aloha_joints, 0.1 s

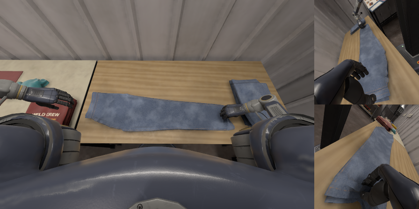R joints 88 62 -105 53 108 -82 -127, 307 -462 841, 0 1 -100, 1 100 1, 5, tips 15 31 125, 23 50 126, 4 51 126, -13 47 122, -28 49 109. L joints 100 77 -88 77 113 -97 -102, 298 481 1043, 0 0 -100, -17 99 0, 55, tips 15 -12 125, 21 -81 125, 4 -82 125, -12 -82 121, -28 -84 109. Torso joints 699. Base. Head 0 66. Camera 91 1 1537, 41 0 -91, 0 -100 0
[1.744, 1.344, -1.537, 1.339, 1.974, -1.700, -1.775, 0.57, 0.015, -0.012, 0.125, 0.021, -0.081, 0.125, 0.004, -0.082, 0.125, -0.012, -0.082, 0.121, -0.028, -0.084, 0.109, 1.531, 1.074, -1.831, 0.934, 1.876, -1.439, -2.213, 0.05, 0.015, 0.031, 0.125, 0.023, 0.050, 0.126, 0.004, 0.051, 0.126, -0.013, 0.047, 0.122, -0.028, 0.049, 0.109, 0.699, 0.000, 0.000, 0.000, 0.001, 1.150]

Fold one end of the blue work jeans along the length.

[1.744, 1.344, -1.536, 1.340, 1.974, -1.700, -1.774, 0.58, 0.015, -0.011, 0.125, 0.021, -0.082, 0.125, 0.004, -0.082, 0.125, -0.012, -0.082, 0.122, -0.028, -0.084, 0.109, 1.533, 1.076, -1.834, 0.941, 1.872, -1.436, -2.204, 0.00, 0.017, 0.052, 0.117, 0.020, 0.038, 0.120, 0.005, 0.045, 0.122, -0.013, 0.046, 0.122, -0.028, 0.049, 0.109, 0.699, 0.000, 0.000, 0.000, 0.001, 1.149]
